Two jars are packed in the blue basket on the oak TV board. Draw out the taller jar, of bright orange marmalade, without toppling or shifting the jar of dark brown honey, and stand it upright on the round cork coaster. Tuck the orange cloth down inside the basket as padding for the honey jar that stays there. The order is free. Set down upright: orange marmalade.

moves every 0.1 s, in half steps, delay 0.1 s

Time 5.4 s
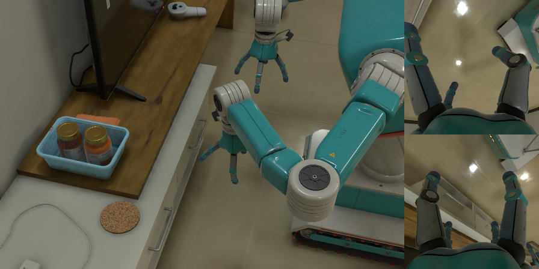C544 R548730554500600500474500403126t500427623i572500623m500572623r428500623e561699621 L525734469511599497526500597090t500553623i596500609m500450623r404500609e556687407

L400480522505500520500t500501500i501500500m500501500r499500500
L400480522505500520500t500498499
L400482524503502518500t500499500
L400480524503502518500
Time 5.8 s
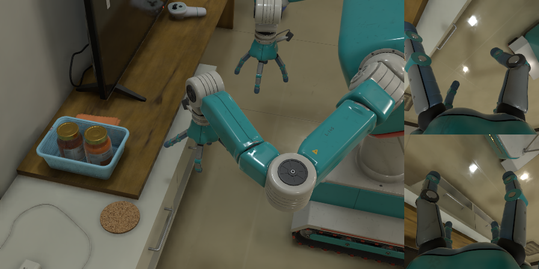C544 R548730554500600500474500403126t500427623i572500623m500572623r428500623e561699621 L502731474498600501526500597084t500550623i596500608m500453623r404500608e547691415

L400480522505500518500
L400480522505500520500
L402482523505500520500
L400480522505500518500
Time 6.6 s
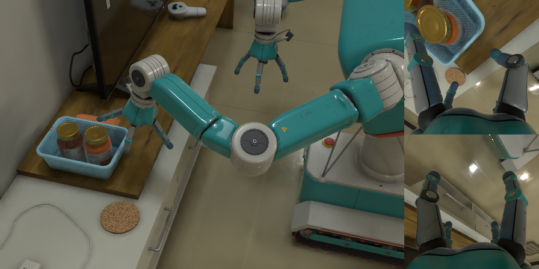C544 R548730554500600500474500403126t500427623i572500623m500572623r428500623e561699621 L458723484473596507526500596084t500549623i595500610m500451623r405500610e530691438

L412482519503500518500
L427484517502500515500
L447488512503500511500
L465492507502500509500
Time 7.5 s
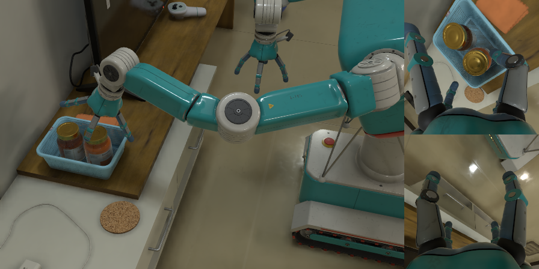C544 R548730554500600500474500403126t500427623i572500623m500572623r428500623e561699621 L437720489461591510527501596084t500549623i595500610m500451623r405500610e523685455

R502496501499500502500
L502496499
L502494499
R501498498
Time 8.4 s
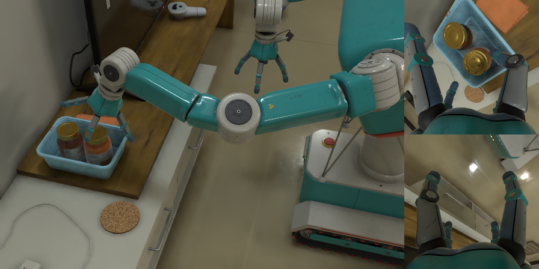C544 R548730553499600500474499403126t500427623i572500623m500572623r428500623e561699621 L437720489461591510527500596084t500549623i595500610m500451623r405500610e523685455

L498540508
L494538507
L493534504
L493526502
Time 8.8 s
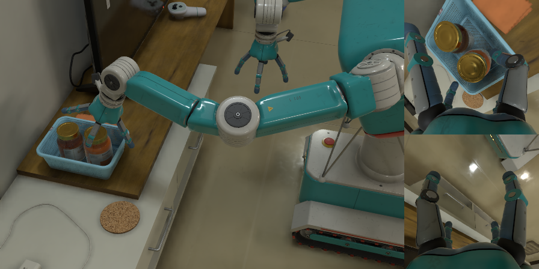C544 R548730553499600500474499403126t500427623i572500623m500572623r428500623e561699621 L436727491461591511527500596084t500549623i595500610m500451623r405500610e523688456

L496512501
hold
hold
Lt500496500m500504500
Lt500495500
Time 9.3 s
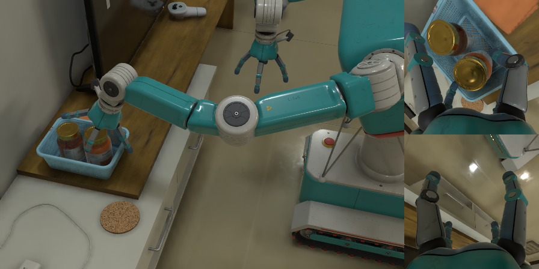C544 R548730553499600500474499403126t500427623i572500623m500572623r428500623e561699621 L435731491461591511527500596084t500549623i595500610m500451623r405500610e523689458

Lm500505500
Lt500495500m500505500
Lt500496500m500505500
Lt500495500m500505500
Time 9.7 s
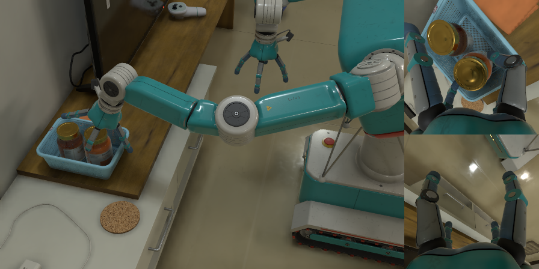C544 R548730553499600500474499403126t500427623i572500623m500572623r428500623e561699621 L435731491461591511527500596073t500543623i595500610m500457623r405500610e523689458

Lt500495500m500505500
Lt500495500m500505500
Lt500494500m500505500
Lt500494500m500505500
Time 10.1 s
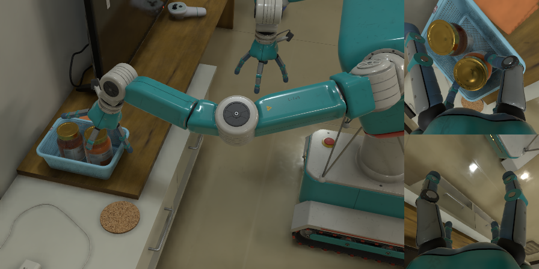C544 R548730553499600500474499403126t500427623i572500623m500572623r428500623e561699621 L435731491461591511527500596062t500537624i595500610m500462623r405500610e523689458

Lt500494500m500505500
Lt500492498i501500499m500511497r499500499
Lt500478491i499500501m500531487r501500501
Lt500467482i496500503m500546472r504500503
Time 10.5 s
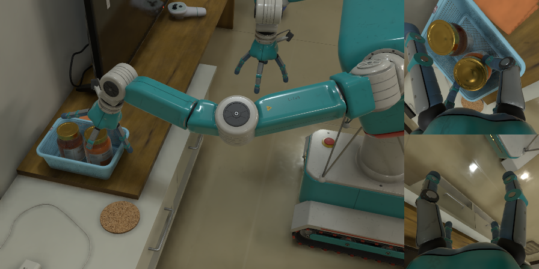C544 R548730553499600500474499403126t500427623i572500623m500572623r428500623e561699621 L435731491461591511527500596055t500533623i595500610m500465623r405500610e523689458

Lt500465479i494500505m500548468r506500505
Lt500466480i494500505m500548468r506500505
Lt500467481i495500504r505500504
Lt500468482i495500503r505500503
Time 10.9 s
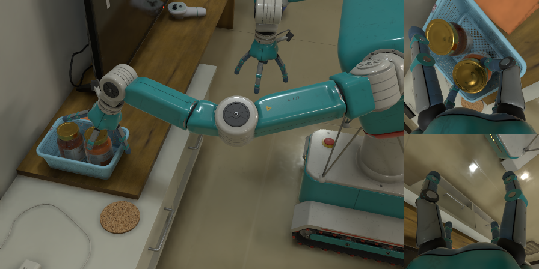C544 R548730553499600500474499403126t500427623i572500623m500572623r428500623e561699621 L435732491461591511527500596050t500529621i589500614m500466622r411500614e523690458

Lm500548469
hold
Li495500503r505500503
L502490501
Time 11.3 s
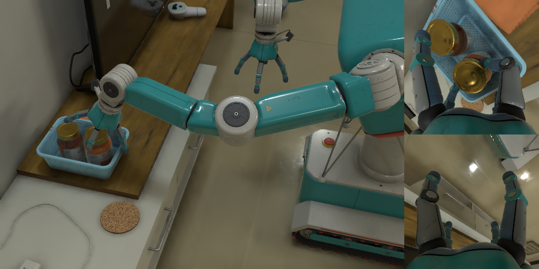C544 R548730553499600500474499403126t500427623i572500623m500572623r428500623e561699621 L435732491461591511527500596050t500529621i585500617m500466622r415500617e523689458

L502488501i494500503m500548468r506500503
hold
hold
L502478501i496500502r504500502
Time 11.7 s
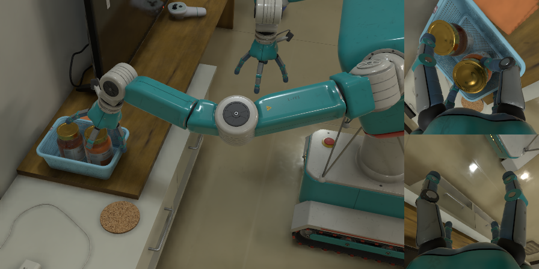C544 R548730553499600500474499403126t500427623i572500623m500572623r428500623e561699621 L435731491461591511527500596050t500529621i579500620m500466622r420500620e523689458

L502460501
R502496501 L500440500
L502426499
L505408497e495464505
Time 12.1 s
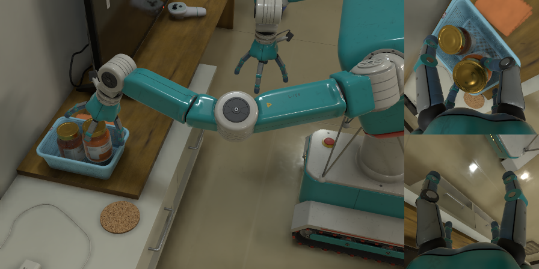C544 R548730553499600500474499403126t500427623i572500623m500572623r428500623e561699621 L435721491461591511527500596050t500529621i575500622m500466622r424500622e522684458

L508398488
L520418458
L533450426
L541486405
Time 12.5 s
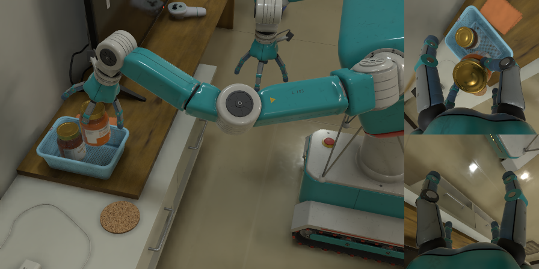C544 R548730553499600500474499403126t500427623i572500623m500572623r428500623e562699621 L439705482461591511527500596050t500529621i575500622m500466622r424500622e524679450

L543506404
L543522404
L542532408
L537548417501498498500
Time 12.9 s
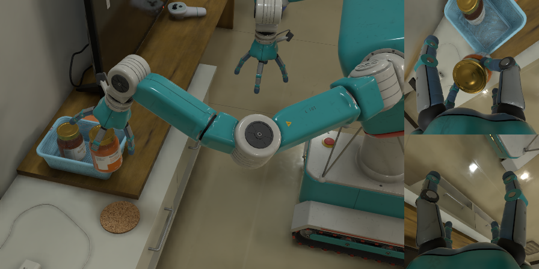C544 R548730553499600500474499403126t500427623i572500623m500572623r428500623e562699621 L446709465460591511527500596050t500529621i575500622m500466622r424500622e530682435

L532562428
L525568447
L518562464
L512546478e518528486
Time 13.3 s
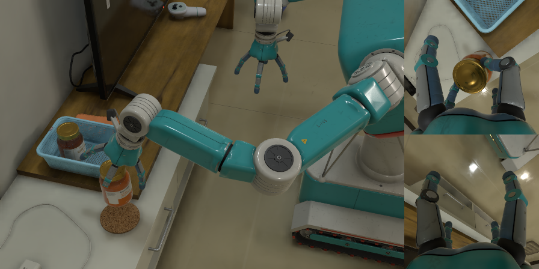C544 R548730553499600500474499403126t500427623i572500623m500572623r428500623e562699621 L452724451461591511526500596050t500529621i575500622m500466622r424500622e540687422

L508530486e510524494
L504512495e505510497
Lt500469483m500548467r501500500
hold
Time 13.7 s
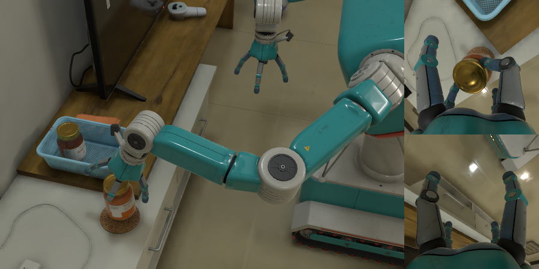C544 R548730553499600500474499403126t500427623i572500623m500572623r428500623e561699621 L453731448461591511527500596050t500529621i575500622m500466622r424500622e542691420

L502492499
hold
hold
L502494501
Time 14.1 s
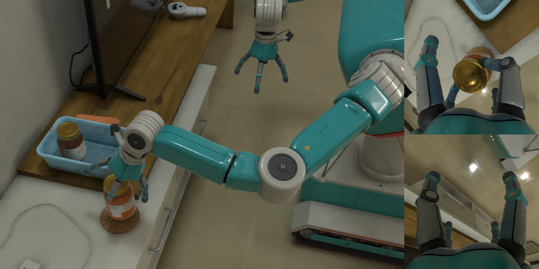C544 R548730553499600500474499403126t500427623i572500623m500572623r428500623e561699621 L453730448461592511526500596050t500529621i575500622m500466622r425500622e542691420

L502496499
hold
hold
L502492501
hold
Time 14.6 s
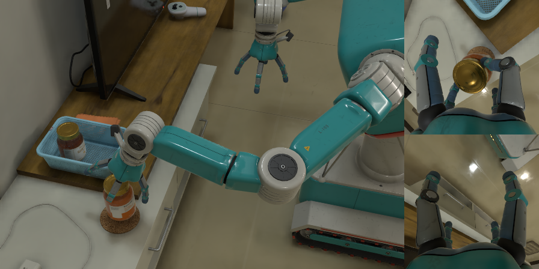C544 R548730553499600500474499403126t500427623i572500623m500572623r428500623e561699621 L453731448461592511526500596050t500529621i575500622m500466622r425500622e542691420

hold
L500496500
L500500500
L499504502
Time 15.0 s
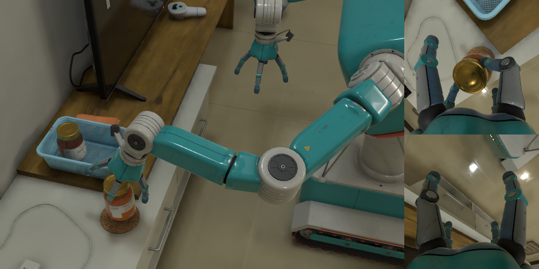C544 R548730553499600500474499403126t500427623i572500623m500572623r428500623e561699621 L453731448461592511526500596050t500529621i575500622m500466622r425500622e542692420

L499504502
L500504500
L502504501
L502504501
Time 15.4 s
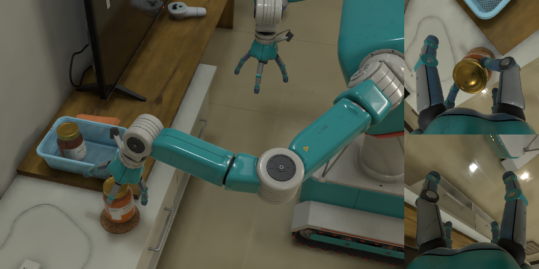C544 R548730553499600500474499403126t500427623i572500623m500572623r428500623e561699621 L453733448461592511526500596050t500529621i575500622m500466622r425500622e542693421

L502504501
L502504499
L502504499
L502492501
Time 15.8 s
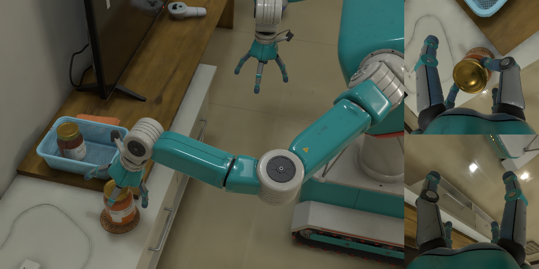C544 R548730553499600500474499403126t500427623i572500623m500572623r428500623e561699621 L453736448461591511526500596050t500529621i575500622m500466622r425500622e542694421

hold
hold
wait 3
L500496500t500471487m500548466
Lt500477491m500545474
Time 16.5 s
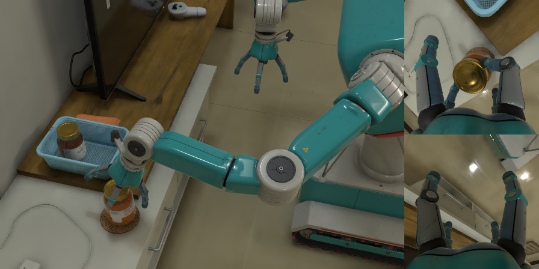C544 R548730553499600500474499403126t500427623i572500623m500572623r428500623e561699621 L453736449461592511526500596050t500529621i575500622m500466622r425500622e542694421

Lt500492501i499500500m500527493r501500501
L502496499t500516506i498500501m500491506
Lt500534502m500464502r502500501
Lt500536499m500463500
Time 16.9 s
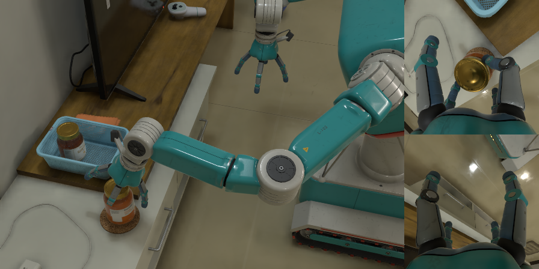C544 R548729553499600500474499403126t500427623i572500623m500572623r428500623e561699621 L453735448461591511526500596059t500539627i574500623m500467626r425500622e542694421

Lt500527496m500471497
Lt500512496i499500500m500483496
Lt500505498
Lt500500499i498500500m500498498r502500500
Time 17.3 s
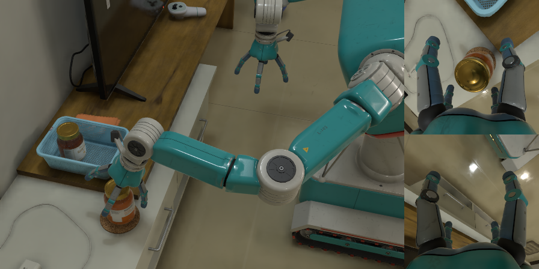C544 R548730554499600500474499403126t500427623i572500623m500572623r428500623e561699621 L453736448461592511526500596126t500571624i573500623m500430624r427500623e542694421

L502484501t500491499i490500500m500510499r511500500
L502464499t500488500i488500500r512500500
L504440499t500489500i489500500m500511500r511500500
L508422502t500492500i489500500m500511500r511500500
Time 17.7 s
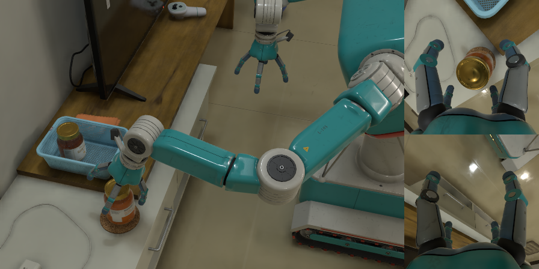C544 R548730553499600500474499403126t500427623i572500623m500572623r428500623e561699621 L453731448461591511526500596112t500563623i562500624m500438623r438500623e542691420

L505414520502496501500t500494500i489500500m500512500r511500500
L498416545506492502500t500495500i489500500m500511500r511500500
L489442572510486503500t500495500i489500500m500511500r511500500
L483470593512480503500t500493500i489500500m500512500r512500500
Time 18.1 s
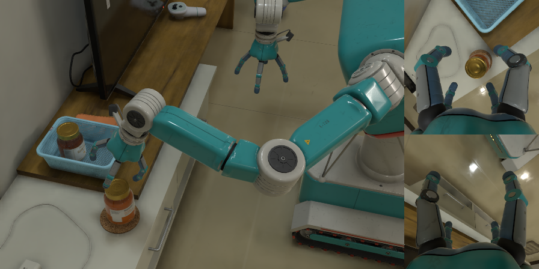C544 R548730554499600500474499403126t500427623i572500623m500572623r428500623e561699621 L453714455460591512522497597092t500555624i550500623m500450623r450500623e538685423

L480490602513478504500t500492500i489500500m500512500r512500500
L479494606513476506500t500491500i489500500m500510500r511500500
L480496604513478506500t500491500i495500500m500505500r505500500
L480496604513478504500t500491500i495500500m500504500r504500500
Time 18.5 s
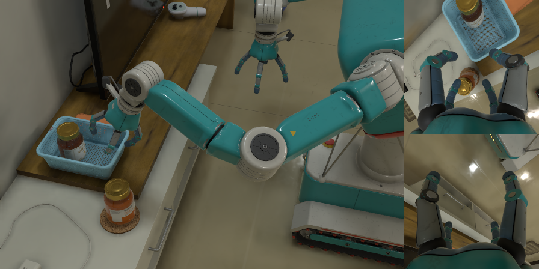C544 R548730553499600500474499403126t500427623i572500623m500572623r428500623e561699621 L449713474456589513508489599072t500547624i540500624m500462623r461500623e532687432

L480496604515478504500t500498499i497500499m500503499r503500499
L480494604513478506500t500489497i480500494m500519494r519500494e472514579
L479496600513478506500t500495500i499500500m500501500r501500500
L480496604513478504500t500489498i487500496m500513496r513500496
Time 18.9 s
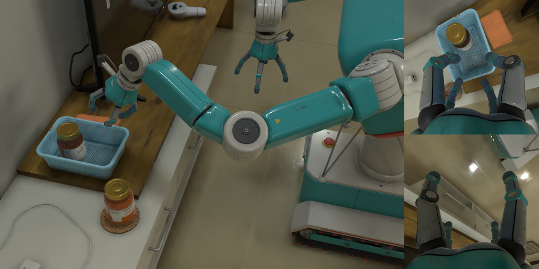C544 R548730553499600500474499403126t500427623i572500623m500572623r428500623e561699621 L444712499451586515490478597051t500537622i528500621m500472621r472500621e524690453

L479500600515476506500t500500501i508500502m500491502r492500502
L478510594515476506500
L479526577513478504500
L479540561512480503500r495500501
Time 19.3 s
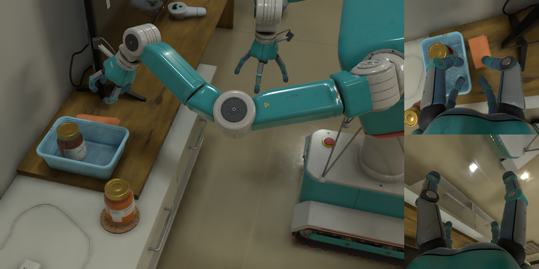C544 R548729553499600500474499403126t500427623i572500623m500572623r428500623e561699621 L439714518446583515476468592050t500533622i530500622m500470622r470500622e522690466

L482556535511482505500
L485566517511484505500
L486568506510486503500
L487558503506490502500
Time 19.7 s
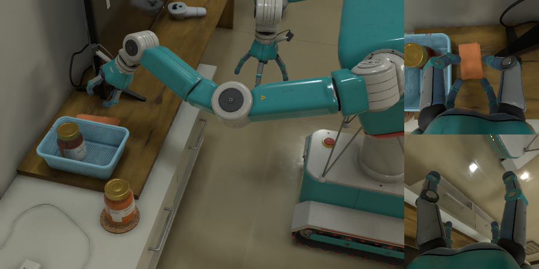C544 R548730553499600500474499403126t500427623i572500623m500572623r428500623e561699621 L435726527443581514465460585056t500534623i534500623m500465623r466500623e523694476

L491552504503494503500
L491548502
L493542502
L494530500
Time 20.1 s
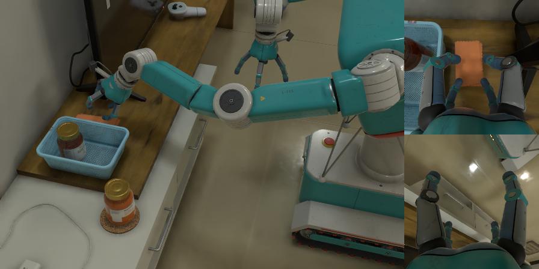C544 R548730554499600500474499403126t500427623i572500623m500572623r428500623e561699621 L432740528441580513461457581056t500534623i534500623m500465623r465500623e525698481

L498518501
hold
hold
hold
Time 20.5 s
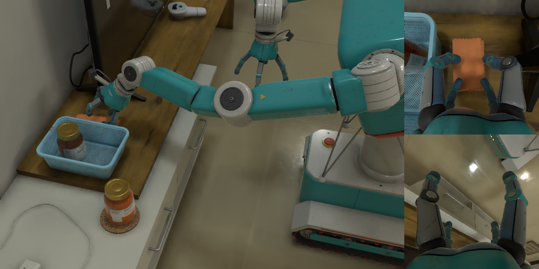C544 R548730554499600500474499403126t500427623i572500623m500572623r428500623e561699621 L431743528441579513461457581056t500534623i534500623m500465623r465500623e525698483

hold
L501498498
L499504496499500498500
L499508496
L499506498500500500500
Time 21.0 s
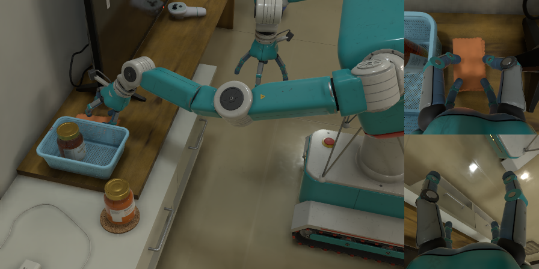C544 R548730553499600500474499403126t500427623i572500623m500572623r428500623e561699621 L431744527441580513460458582056t500534623i534500623m500465623r465500623e525698484

L499506496
L501508498
L501508498
L500506500
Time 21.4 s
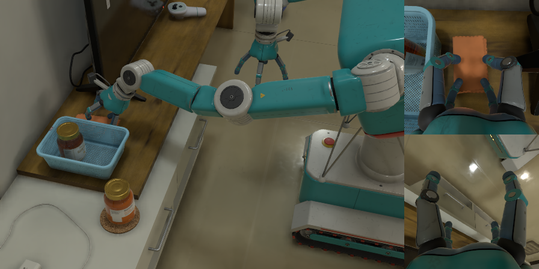C544 R548730554499600500474499403126t500427623i572500623m500572623r428500623e561699621 L431747527442580513460458582056t500534623i534500623m500465623r465500623e525698485

L500506500
L502506501
L502508499
L502510499
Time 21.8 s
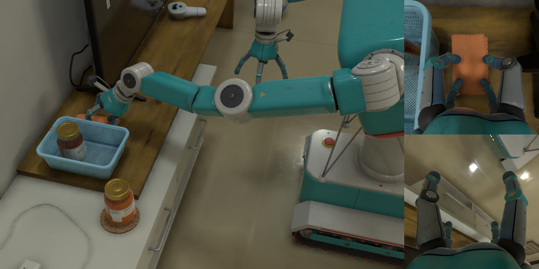C544 R548729554499600500474499403126t500427623i572500623m500572623r428500623e561699621 L431749527441580513461458582056t500534623i534500623m500465623r466500623e526699486

L502512499
L500498500m500499501r498500501
L501496498
hold
